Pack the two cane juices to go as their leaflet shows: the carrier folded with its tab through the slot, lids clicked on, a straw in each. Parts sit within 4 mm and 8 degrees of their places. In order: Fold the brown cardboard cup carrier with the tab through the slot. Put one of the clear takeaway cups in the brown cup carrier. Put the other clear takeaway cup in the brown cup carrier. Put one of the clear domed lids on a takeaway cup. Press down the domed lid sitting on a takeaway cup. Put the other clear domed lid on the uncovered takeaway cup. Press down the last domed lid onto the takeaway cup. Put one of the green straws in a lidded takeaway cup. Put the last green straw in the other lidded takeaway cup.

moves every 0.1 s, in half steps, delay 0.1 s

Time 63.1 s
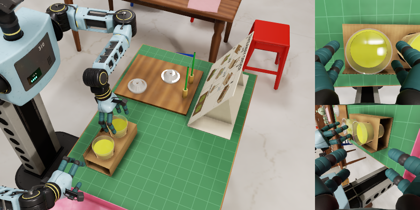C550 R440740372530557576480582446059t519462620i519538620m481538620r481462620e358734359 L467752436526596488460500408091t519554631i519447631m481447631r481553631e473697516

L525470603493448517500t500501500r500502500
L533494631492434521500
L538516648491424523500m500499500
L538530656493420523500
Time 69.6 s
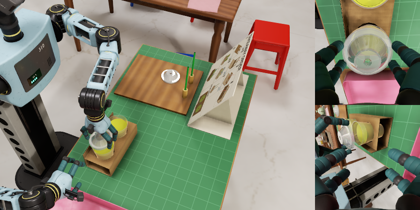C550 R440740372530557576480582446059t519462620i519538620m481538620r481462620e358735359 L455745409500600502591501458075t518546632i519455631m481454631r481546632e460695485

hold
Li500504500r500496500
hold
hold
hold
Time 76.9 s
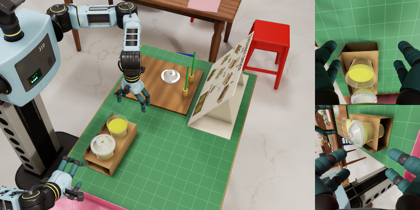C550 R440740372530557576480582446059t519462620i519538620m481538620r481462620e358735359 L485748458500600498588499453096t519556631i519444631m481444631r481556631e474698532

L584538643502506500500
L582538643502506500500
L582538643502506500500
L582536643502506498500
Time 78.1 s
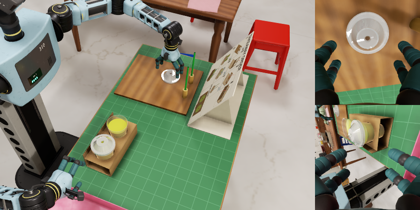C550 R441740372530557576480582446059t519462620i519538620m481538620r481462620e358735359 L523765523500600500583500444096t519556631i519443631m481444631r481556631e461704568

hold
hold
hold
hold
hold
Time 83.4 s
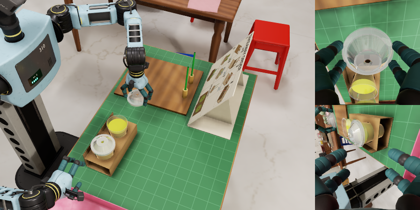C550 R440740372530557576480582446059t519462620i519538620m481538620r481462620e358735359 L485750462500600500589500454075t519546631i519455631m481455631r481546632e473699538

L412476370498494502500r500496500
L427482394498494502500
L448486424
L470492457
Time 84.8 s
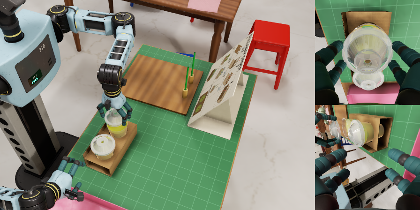C550 R440740372530557576480582446059t519462620i519538620m481538620r481462620e358735359 L467744435500600499591500458075t519546631i519455631m481455631r481545632e472697512

hold
hold
L500516502
L500532500502498500500
L500546500
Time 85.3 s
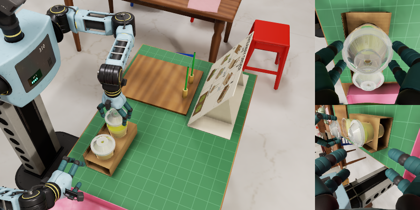C550 R440740372530557576480582446059t519462620i519538620m481538620r481462620e358735359 L467745435500600499591500458075t519546631i519455631m481455631r481545632e472697512

L500546500
L500538502
L499524504t500498500i500503500m500503500r500497500
L497512504t500499500i500502500m500501500r500499500
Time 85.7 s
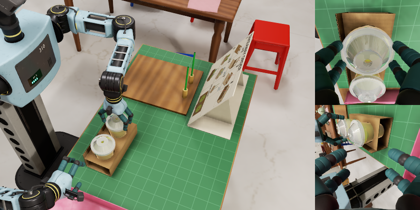C550 R440740372530557576480582446059t519462620i519538620m481538620r481462620e358735359 L467752435499600501591501459076t519546631i519454631m481454631r481546631e472700511

Lt500501500i500499500m500499500r500501500
Lt500502500i500498500m500498500r500502500
Lt500504500i500496500m500496500r500504500
Lt500506500i500494500m500494500r500506500
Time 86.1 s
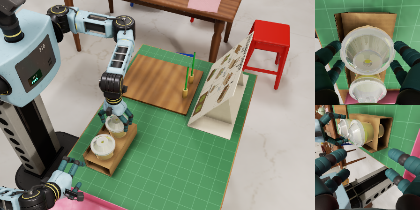C550 R440740372530557576480582446059t519462620i519538620m481538620r481462620e358735359 L467754435499600500591501459082t519549631i519451631m481451631r481549631e472701511

Li500494500r500506500
Lt500502500i500497500m500497500r500503500
Lm500499500r500501500
Li500501500r500499500
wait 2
L500492502
L500486502
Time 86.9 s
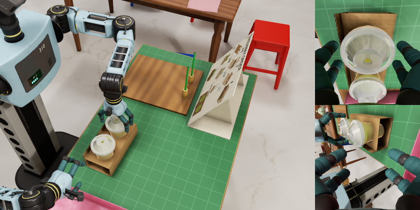C550 R440740372530557576480582446059t519462620i519538620m481538620r481462620e358735359 L467754435499600500591501459091t519554631i519446631m481446631r481554631e472701511

L500480502
L500480502
L500484502
hold
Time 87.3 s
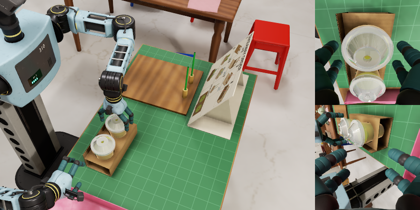C550 R440740372530557576480582446059t519462620i519538620m481538620r481462620e358735359 L467751435500600500591501459091t519554631i519447631m481446631r481554631e472700511

hold
Lt500494500i500507500m500506500r500495500
Lt500488500i500513500m500512500r500489500
Lt500488500i500513500m500512500r500489500
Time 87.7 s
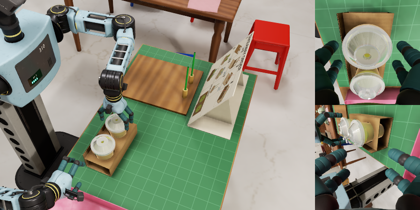C550 R440740372530557576480582446059t519462620i519538620m481538620r481462620e358735359 L467750435499600500591501459088t519553631i519448631m481447631r481553631e472699511

Lt500495500i500506500m500510500r500489500
Lt500495500i500505500m500505500r500496500
Lt500499500i500501500m500501500r500500499
Lt500495500i500507500m500505500r500496500
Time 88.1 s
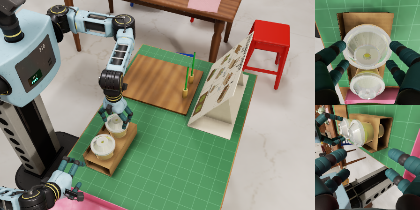C550 R440740372530557576480582446059t519462620i519538620m481538620r481462620e358735359 L467750435499600500591501459067t519542631i519459631m481459631r481541631e472699511

Lt500498500i500502500m500502500r500497500
Lt500496500i500505500m500506500r500494500
L497502504t499500500i500499500m500499500r500499500
L497506504t500501500m500499500
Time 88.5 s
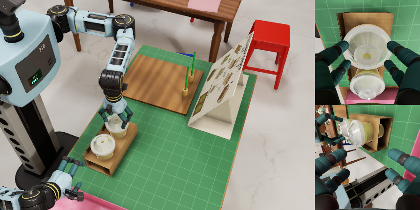C550 R440740372530557576480582446059t519462620i519538620m481538620r481462620e358735359 L467750435499600500591501459058t519537631i519463631m481463631r481537631e472699511

L499512504
L500516502r500501500
L500520502
L498522502
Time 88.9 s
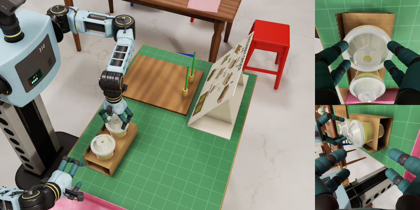C550 R440740372530557576480582446059t519462620i519538620m481538620r481462620e358735359 L467752435500600500591501459060t519539631i519462631m481462631r481538631e472700511

L500524502500500500500r500501500
L500526502m500499500
L500526502
Lt500499501i500498501
Lm500498501r500501501
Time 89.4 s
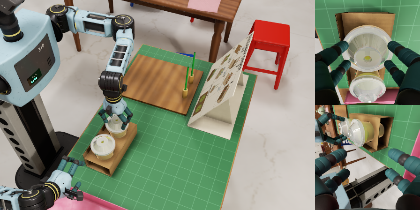C550 R440740372530557576480582446059t519462620i519538620m481538620r481462620e358735359 L467752435500600500591500459060t519539631i519463630m481462630r481538631e472700511

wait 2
L500512502
L500498502i500497501
L501470504500502500500
L506442511500506500500t500494500i500505501m500505501r500495500
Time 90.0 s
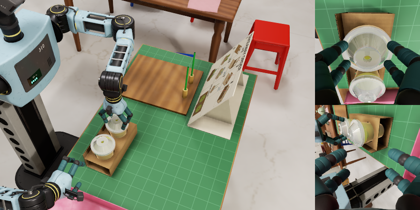C550 R440740372530557576480582446059t519462620i519538620m481538620r481462620e358735359 L468752435500600500591500459060t519538631i519461631m481461631r481538631e472700511

L523424529499516496500t500488500i500512500m500512500r500488500
L545428550499528494500t500488500
L573446572500544492500t500488499i500512499m500512499r500488499
L597462588500558488500t500494500i500506500m500506500r500494500
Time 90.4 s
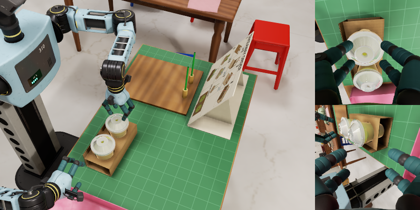C550 R440740372530557576480582446059t519462620i519538620m481538620r481462620e358735359 L472741439503600499587497450040t519527632i519471631m481471631r481528631e473696515

L611472599501566486500t500496500i500506500m500505500r500495500
L616476605503570484500t500498499i500503499m500503499r500497499
L617476607505570485500t500494498i500508498m500508498r500492498e494486593
L617478607505570483500t500499500i500502500m500502500r500498500e492492582
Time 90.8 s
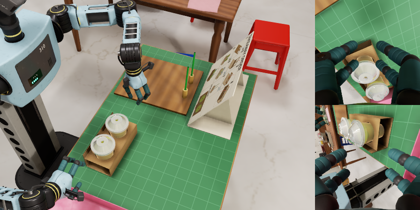C550 R441740372530557576480582446059t519462620i519538620m481538620r481462620e358735359 L490736455509600497562492422027t519521631i519477631m481477631r481522631e474694530

L617478609507570483500t500501501e489494575
L617480609507570483500r500502501e486498569
L617480609510570482500
L617478607510568482500t500501500
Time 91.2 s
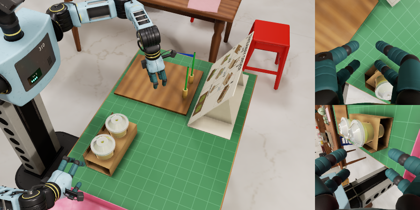C550 R440740372530557576480582446059t519462620i519538620m481538620r481462620e358734359 L508733470516599496530491405025t519520631i519479631m481479631r481520631e472693543

L612478602512566482500
L604478594512562482500
L583484576511550486500
L560488557508536489500
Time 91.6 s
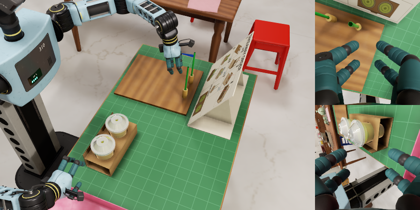C550 R440740372530557576480582446059t519462620i519538620m481538620r481462620e358735359 L528729489524597494488497401026t519521631i519479631m481479631r481521631e469692551

L534494533505520493500
L515496515
hold
hold
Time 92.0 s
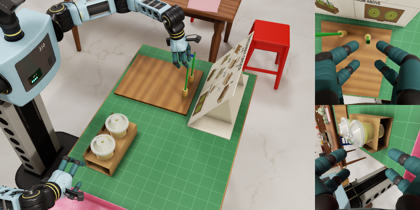C550 R441740372530557576480582446059t519462620i519538620m481538620r481462620e358735359 L535728495526596494476500403026t519521631i519479631m481479631r481521631e469692553

hold
hold
hold
L496500499
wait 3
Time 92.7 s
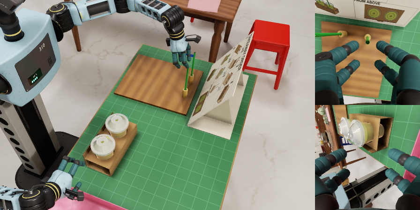C550 R440740372530557576480582446059t519462620i519538620m481538620r481462620e358735359 L535728494527596494476501403026t519521631i519479631m481479631r481521631e469692553

hold
L500510500498502500500t500498499i500503499m500503499r500497499
L502524500t500494499i500508498m500508498r500492498
L502542500t500498500i500502500m500502500r500498500
L502552500t500496499i500506499m500506499r500494499
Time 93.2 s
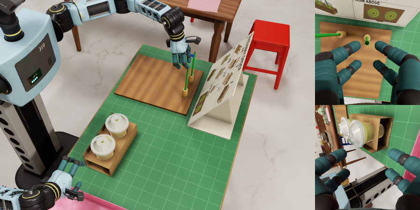C550 R440740372530557576480582446059t519462620i519538620m481538620r481462620e358735359 L535731494527596493475500403018t519518630i519483630m481483630r481517630e469693553

L500548502t500499500i500501500m500501500r500499500
L498536502t500501501i500498501m500499501r500502501
L498520502t500502501i500497501m500497501
hold
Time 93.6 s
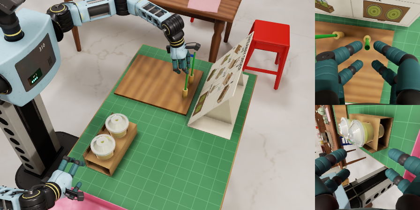C550 R441740372530557576480582446059t519462620i519538620m481538620r481462620e358735359 L535738494527596493475500403016t519517631i519484630m481484630r481515630e469696554

hold
Lt500495500i500504500m500504500r500495500
Lr500495500
Lt500495500i500505500m500504500r500495500
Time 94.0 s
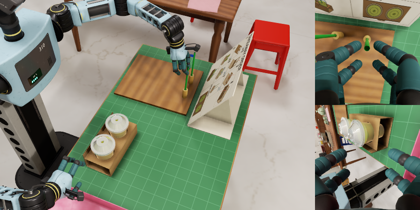C550 R440740372530557576480582446059t519462620i519538620m481538620r481462620e358735359 L535739494527596493475500403015t519516631i519484631m481484631r481516631e469696554

Lt500495500i500505500m500504500r500495500
Lt500495500i500505500m500504500r500495500
Lt500495500i500505500m500504500r500495500
Lt500500499i500499500m500504500r500495500
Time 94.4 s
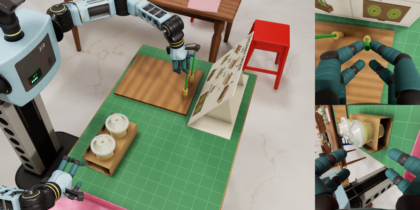C550 R440740372530557576480582446059t519462620i519538620m481538620r481462620e358735359 L535739494527596493475500403005t519510631i519489631m481489631r481510631e469696554

Lt500500499i500500499m500504500r500495500
Li500500499m500504500
Lm500504500
Lt500498499i500505498m500504498r500496497
Lt500494498i500510496m500508496r500491495
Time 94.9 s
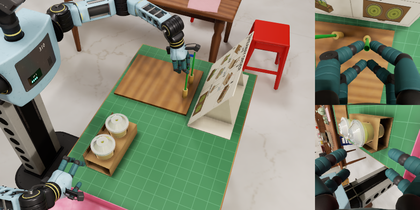C550 R441740372530557576480582446059t519462620i519538620m481538620r481462620e358735359 L535739494527596493475500403006t519510631i519488631m481492631r481506632e469696554

Lt500493497i500512495m500510494r500488494
Lm500510495
Li500510496
hold
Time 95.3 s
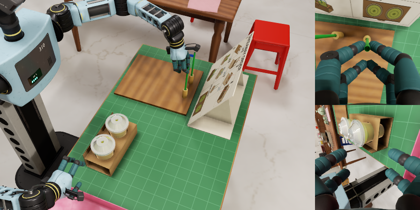C550 R440740372530557576480582446059t519462620i519538620m481538620r481462620e358735359 L535739494527596493475500403003t519509630i519490630m481493630r481505630e469696554

hold
L498484502
L498468502
L498438502
L495416497
